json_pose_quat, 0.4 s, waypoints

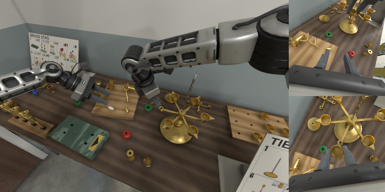R 455 12 174, 18 -33 -93, -88 -47 0, 35. L 453 226 158, 14 -74 -66, -98 -19 0, 42. Base. Head 8 45. Camera 120 12 529, 70 10 -71, 14 -99 0
{"right": {"position": [0.455, 0.012, 0.174], "rotation": [0.096, 0.841, -0.506, 0.164], "gripper": 0.035}, "left": {"position": [0.453, 0.226, 0.158], "rotation": [0.263, 0.701, -0.581, 0.321], "gripper": 0.042}, "base": [0.000, 0.000, 0.000], "head": [0.139, 0.787]}

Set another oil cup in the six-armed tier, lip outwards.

{"right": {"position": [0.454, -0.013, 0.159], "rotation": [0.096, 0.843, -0.503, 0.165], "gripper": 0.025}}
